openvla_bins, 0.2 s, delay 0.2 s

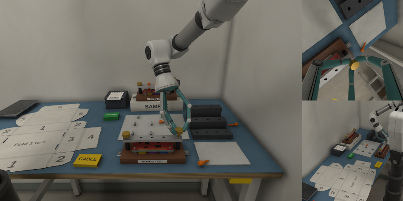R 94 104 592, 25 97 -7, 33 -16 -93, 21, tips 0 -13 197, 17 6 199, -18 6 199. Base. Camera 435, -4 -91 -41

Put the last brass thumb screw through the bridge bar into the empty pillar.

128 129 129 133 127 129 9 128 128 128 128 128 128 128 128 128 128 128 128
